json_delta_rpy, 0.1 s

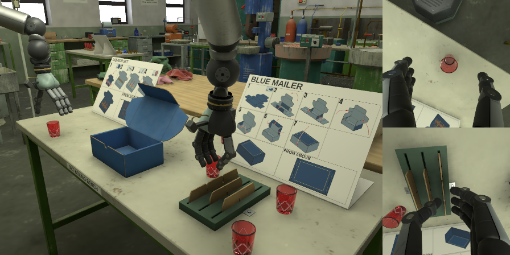R 506 -357 879, 1 9 -100, 1 100 9, 18, tips 0 -19 145, 23 17 147, 0 17 147, -23 17 147. L 374 390 888, 1 -10 -100, -41 91 -9, 126, tips 0 75 145, 23 -74 146, 0 -74 147, -23 -74 146. Base. Camera -22 -822 1220, 65 68 -33, 72 -69 -1

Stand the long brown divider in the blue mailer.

{"right": {"position": {"x": 0.1, "y": 0.0, "z": -3.7}, "rotation": {"roll": 0.0, "pitch": 0.0, "yaw": 0.2}, "grip": 0.15}}
